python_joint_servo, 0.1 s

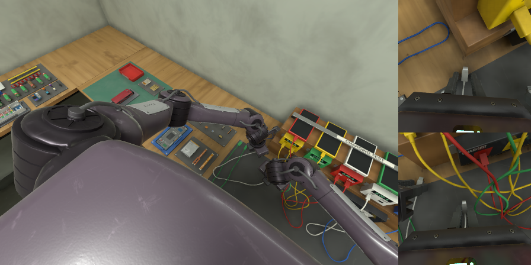R joints 46 23 -81 83 -57 -55 143, 469 -59 860, 33 -8 -94, -22 -97 0, 11. L joints 51 18 -81 60 -42 -27 78, 564 43 835, 29 -19 -94, -55 -83 0, 28. Torso joints 889. Base. Camera 109 43 1585, 40 33 -85, 63 -78 0
right.servo_j([0.801, 0.395, -1.422, 1.449, -0.996, -0.968, 2.488])
right.gripper.move(0.011)
left.servo_j([0.886, 0.312, -1.419, 1.043, -0.739, -0.464, 1.364])
left.gripper.move(0.028)
torso.move(0.889)
base.move(0.000, 0.000, 0.000)

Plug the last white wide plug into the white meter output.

right.servo_j([0.801, 0.395, -1.421, 1.449, -0.997, -0.967, 2.488])
right.gripper.move(0.000)
left.servo_j([0.885, 0.309, -1.421, 1.036, -0.737, -0.462, 1.361])
left.gripper.move(0.000)
